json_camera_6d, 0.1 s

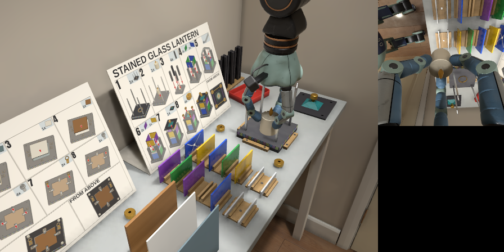R 171 -20 675, 3 81 59, -31 -55 78, 32, tips 0 -24 146, 21 12 146, -21 12 146. Base. Camera 1396, -3 -81 -58
{"arm": {"position": [0.171, -0.020, 0.675], "rotation": [-0.949, 0.211, -0.235, -0.314, -0.548, 0.775], "gripper": 0.032, "thumb": [0.000, -0.024, 0.146], "index": [0.021, 0.012, 0.146], "middle": [-0.021, 0.012, 0.146]}, "base": [0.000, 0.000, 0.000]}

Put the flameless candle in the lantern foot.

{"arm": {"position": [0.171, -0.020, 0.675], "rotation": [-0.949, 0.211, -0.235, -0.314, -0.548, 0.775], "gripper": 0.018, "thumb": [0.000, -0.013, 0.141], "index": [0.006, 0.004, 0.140], "middle": [-0.005, 0.003, 0.139]}, "base": [0.006, -0.032, 0.000]}
